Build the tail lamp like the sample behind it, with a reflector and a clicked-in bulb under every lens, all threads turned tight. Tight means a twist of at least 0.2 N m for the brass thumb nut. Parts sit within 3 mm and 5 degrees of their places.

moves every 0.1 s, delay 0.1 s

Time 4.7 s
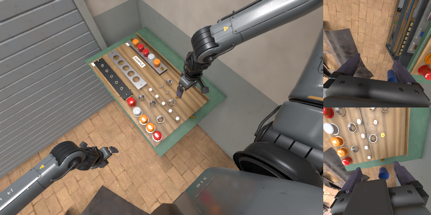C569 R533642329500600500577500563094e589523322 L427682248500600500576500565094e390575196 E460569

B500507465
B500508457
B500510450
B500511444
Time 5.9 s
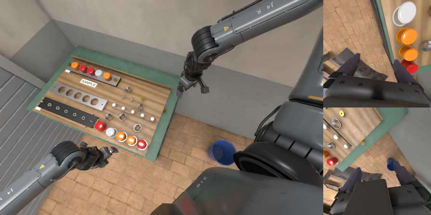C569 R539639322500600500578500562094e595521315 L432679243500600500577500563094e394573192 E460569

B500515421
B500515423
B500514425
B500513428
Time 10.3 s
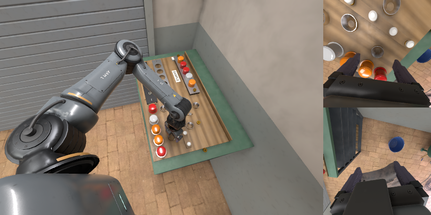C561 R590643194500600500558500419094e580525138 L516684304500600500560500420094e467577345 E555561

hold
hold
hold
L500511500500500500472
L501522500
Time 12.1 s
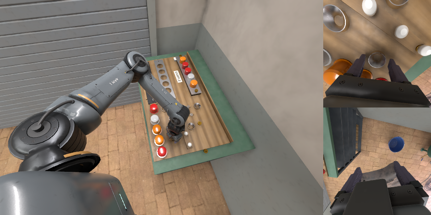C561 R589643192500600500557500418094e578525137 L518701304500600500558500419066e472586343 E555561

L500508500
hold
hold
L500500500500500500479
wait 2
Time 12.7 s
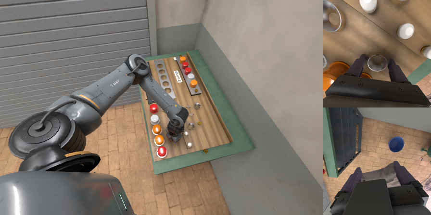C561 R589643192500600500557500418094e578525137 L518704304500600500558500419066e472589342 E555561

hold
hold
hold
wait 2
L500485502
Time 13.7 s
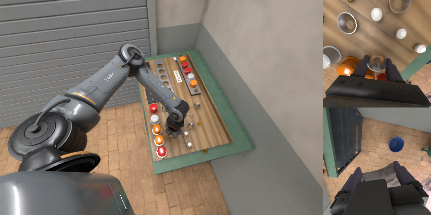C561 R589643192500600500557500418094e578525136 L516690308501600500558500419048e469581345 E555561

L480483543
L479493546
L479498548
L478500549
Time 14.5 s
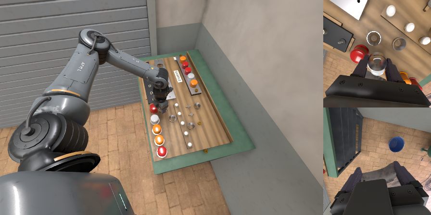C561 R589643192500600500557500418094e578524136 L497683349500600500558500419048e438571351 E555561

L479500548
L479500549
L478500548
L479500544
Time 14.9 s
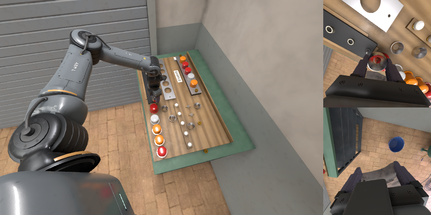C561 R589643192500600500557500418094e578524136 L487683371500600499558499419048e431571351 E555561

L482500539
L487500531
L490500523
L493500515
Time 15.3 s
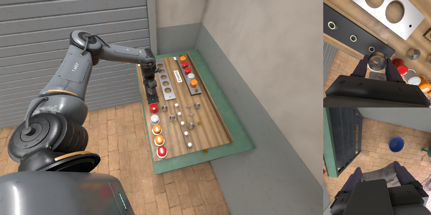C561 R589643192500600500557500418094e578524136 L480683387500600500558499419048e430572350 E555561

L496500509
L498500505
L499500503
hold
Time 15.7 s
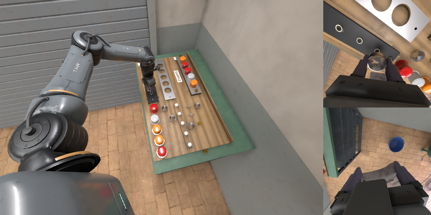C561 R589643192500600500557500418094e578524136 L478683391500600500558500418048e431572351 E555561

hold
L500500500
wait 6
L501500500
hold
hold
hold
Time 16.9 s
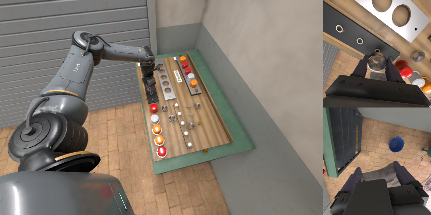C561 R589643192500600500557500418094e578524136 L478683391500600500558500419048e431572351 E555561

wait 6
L501509500505500501500
L502519501509500502500
L502523500511500503500
L503521500511500502500
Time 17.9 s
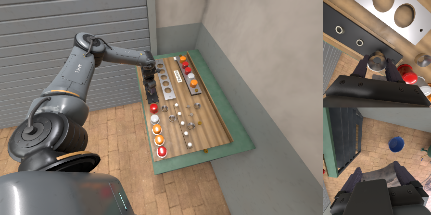C561 R589643192500600500557500418094e578524136 L479688391498600509558508419048e432573351 E555561

L502517500507500501500
L500513500504500501500
L499508501
L500505500
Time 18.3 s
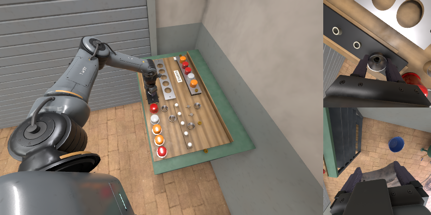C561 R589643192500600500557500418094e578524136 L479695391496598519558518420048e434577351 E555561

L500503501
L500502502499500500500
L500502501496500499500e499507499
L500503500492500498500
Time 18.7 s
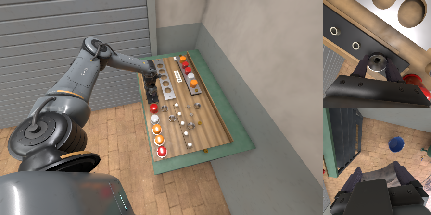C561 R589643192500600500557500418094e578524136 L479697392496598517558516420048e435578350 E555561

L499505500492500498500
L500505500493500498500
L500505500493500498500
L500504500493500499500
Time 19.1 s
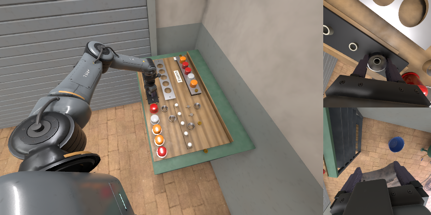C561 R589643192500600500557500418094e578525136 L479699392499600505558505419048e437581350 E555561

L500502500496500499500
hold
hold
hold
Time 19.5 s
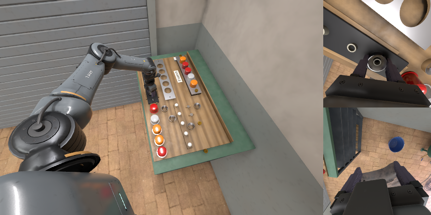C561 R589643192500600500557500418094e578525136 L479700392500600500558500419048e439583350 E555561

L500500500500500500511
hold
hold
hold
hold
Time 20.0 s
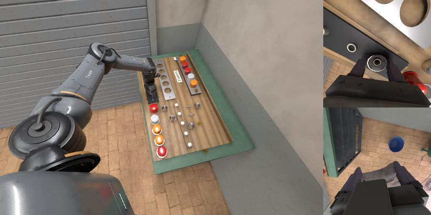C561 R589643192500600500557500418094e578525136 L479700392500600500558500419059e439583350 E555561

hold
L500498500
L500484500
L502469498500500500506
L508462490
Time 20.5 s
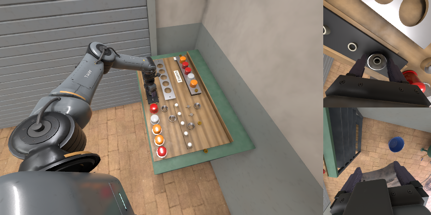C561 R589643192500600500557500418094e578525136 L479697391500600500558500419059e437581350 E555561

L516465478
L525479466
L530493458
L532499455
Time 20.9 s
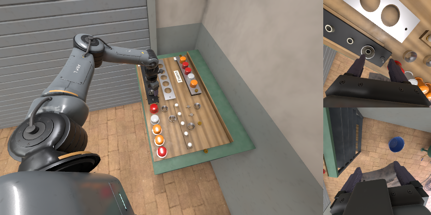C561 R589643192500600500557500418094e578525136 L486683383500600501558500419065e432574350 E555561

L532501455e518499501
L533501456
L533500456499500500500
L532502455
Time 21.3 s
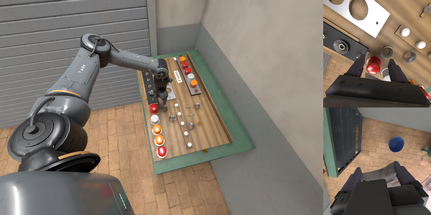C561 R589643192500600500557500418094e578525137 L500683363500600501558500419065e439575351 E555561

L531505457
L528512462
L523520468
L515522478e523511495
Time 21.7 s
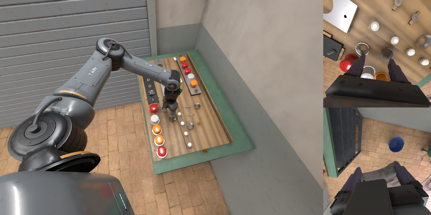C561 R589644192500600500557500418094e578525137 L514686344500600500558500419065e451579350 E555561

L508521489
L503516497
L501510499
L500505500
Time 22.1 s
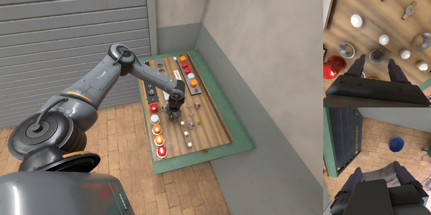C561 R589643192500600500557500418094e578524136 L519694338500600500558500419065e459582348 E555561

hold
hold
hold
hold
L500509501
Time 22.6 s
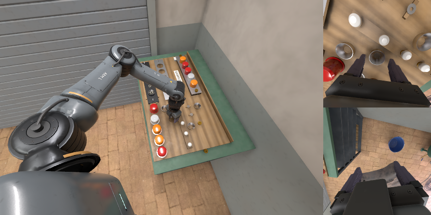C561 R589643192500600500557500418094e578524136 L519696338500600500558500419065e459583348 E555561

L500518501
L500518500
L501513500
hold
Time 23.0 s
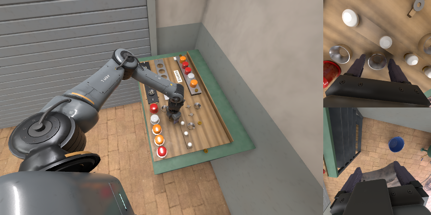C561 R589643192500600500557500418094e578524136 L519702338500600500558500419065e461586347 E555561

L500502500
L500500500500500500479
hold
L500500500
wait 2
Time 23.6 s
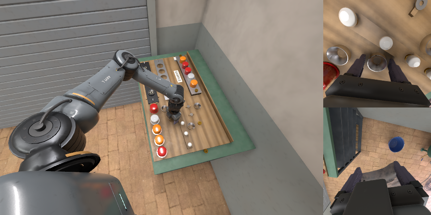C561 R589643192500600500557500418094e578524136 L519703338500600500558500419065e461587346 E555561

hold
hold
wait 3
L499485502
L497469505
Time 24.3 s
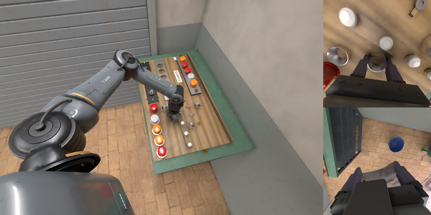C561 R589643192500600500557500418094e578524136 L519703338500600500558500419049e461587346 E555561

L492461514
L486462523
L480471533
L475482539e475485505
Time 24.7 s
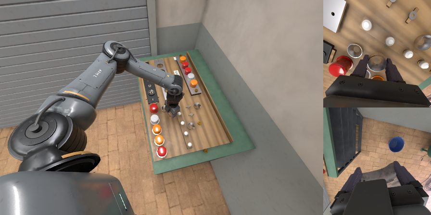C561 R589643192500600500557500418094e578524136 L515688344500600500558500419049e453579349 E555561

L472492543
L473498545
L472500545
L472500545
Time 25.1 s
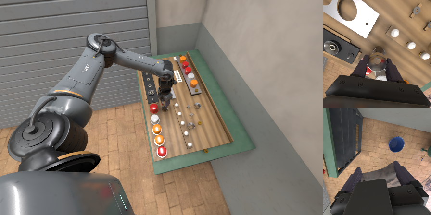C561 R589642192500600500557500418094e578524136 L503683362500600499558499419049e442574351 E555561

L472500545
L472500545
L473500545e499499500
L473500545e504500500
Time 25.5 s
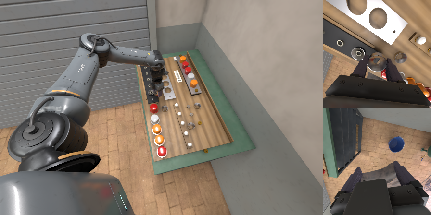C561 R589642192500600500557500418094e578524136 L491682383500600499558499419049e437574351 E555561

L475500542e507502500
L477501537
L483500529
L487500521
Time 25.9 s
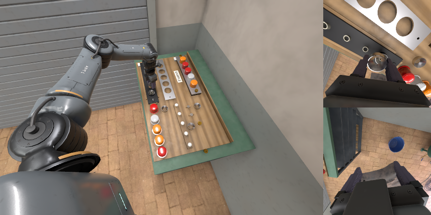C561 R589643192500600500557500418094e578525136 L479683401500600499558499419049e440576351 E555561

L492500513
L494500508
L497500505
L498500503
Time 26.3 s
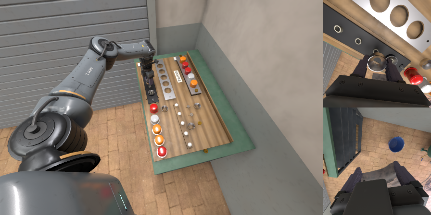C561 R589643192500600500557500418094e578525136 L475683408500600500558500419049e443577351 E555561

hold
hold
hold
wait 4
L501510501505500501500
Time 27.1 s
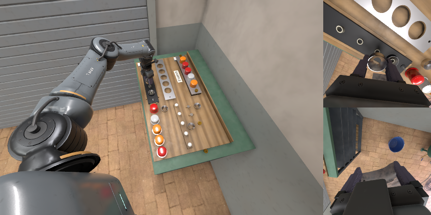C561 R589643192500600500557500418094e578525136 L475683409500600500558500419049e443578351 E555561

L502520501510500502500
L502523499511500502500
L502521500510500502500
L501516501507500502500
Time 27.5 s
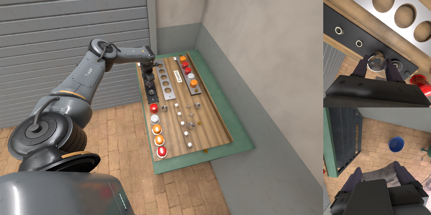C561 R589643192500600500557500418094e578525136 L475690409497599511558510419049e441580350 E555561

L501512500504500501500
L500508500
L500506500
L500503502
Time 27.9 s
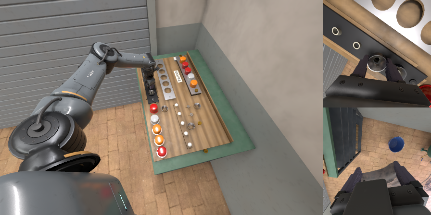C561 R589643192500600500557500418094e578525136 L475696409496598518558517420049e441582350 E555561

L500502502
L500502501496500499500
L500504500492500498500
L500505500492500498500
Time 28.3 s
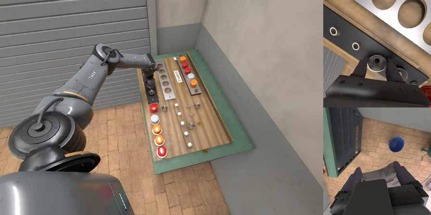C561 R589643192500600500557500418094e578525136 L475697410496599516558515420049e443584350 E555561

L500505500493500499500
L499505500493500499500
L500504500493500498500
hold
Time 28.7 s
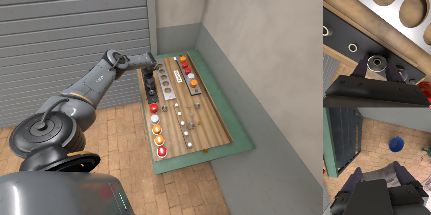C561 R589643192500600500557500418094e578525136 L475699410499600504558504419049e451589348 E555561

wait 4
L500500500500500500511
hold
hold
hold
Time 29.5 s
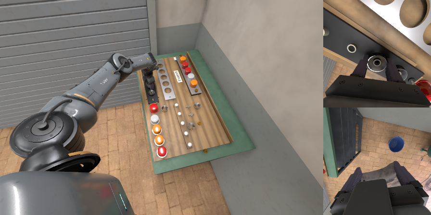C561 R589643192500600500557500418094e578525136 L475700409500600500558500419049e454592347 E555561

hold
hold
L500492500
L500478500
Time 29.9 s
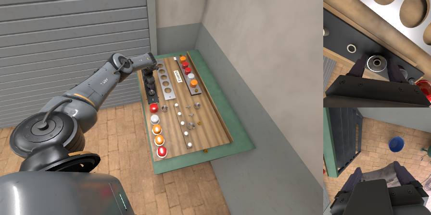C561 R589643192500600500557500418094e578525136 L475700410500600500558500419060e454592347 E555561

L503466495500500500482
L509461485
L516470473
L522485462
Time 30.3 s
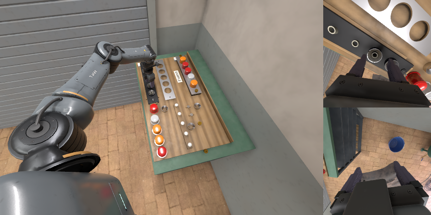C561 R589643192500600500557500418094e578525136 L477687406500600501558500419059e444580350 E555561

L526497455
L527500453e494493500
L527500454
L526500455
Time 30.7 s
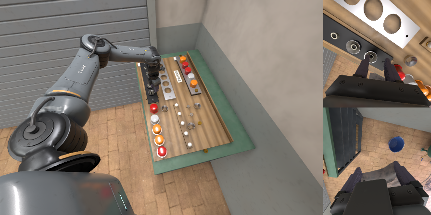C561 R589643192500600500557500418094e578524136 L488683388500600501558501419042e437574351 E555561

L526501454
L526501454
L527500454
L526500454
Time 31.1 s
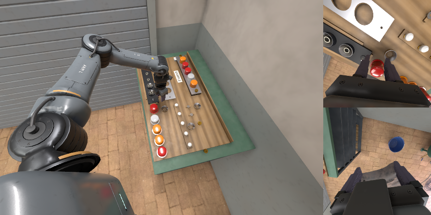C561 R589643192500600500557500418094e578525136 L500683368500600501558500419042e439575351 E555561

L526500454
L527500455e526502498
L527500455e529501497
L526500455
